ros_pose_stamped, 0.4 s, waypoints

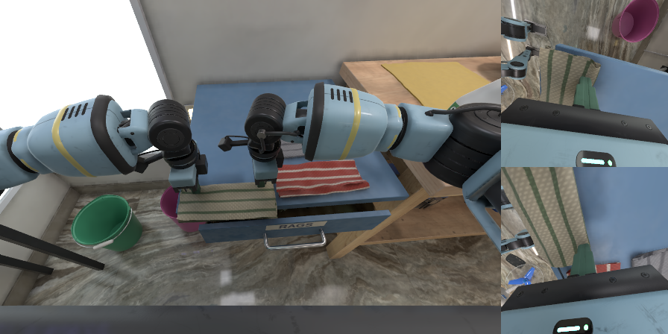R 495 -28 136, 0 0 -100, 100 9 0, 0. L 475 143 136, -1 0 -100, 99 10 -1, 0. Base. Head 0 52. Camera 205 0 572, 62 0 -79, 0 -100 0
right_pose: {position: {x: 0.4951, y: -0.0282, z: 0.1361}, orientation: {x: -0.674, y: -0.739, z: -0.001, w: 0.003}}
right_gripper: {position: 0.0000}
left_pose: {position: {x: 0.4750, y: 0.1427, z: 0.1360}, orientation: {x: -0.671, y: -0.742, z: 0.006, w: 0.003}}
left_gripper: {position: 0.0000}
base: {forward: 0.0000, left: 0.0000, turn_left: 0.000}
head: {pan: 0.000, tilt: 0.906}

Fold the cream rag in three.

right_pose: {position: {x: 0.5025, y: -0.0278, z: 0.1332}, orientation: {x: -0.674, y: -0.739, z: 0.003, w: 0.000}}
right_gripper: {position: 0.0001}
left_pose: {position: {x: 0.4821, y: 0.1437, z: 0.1340}, orientation: {x: -0.671, y: -0.742, z: 0.009, w: 0.006}}
base: {forward: -0.0001, left: 0.0000, turn_left: 0.000}
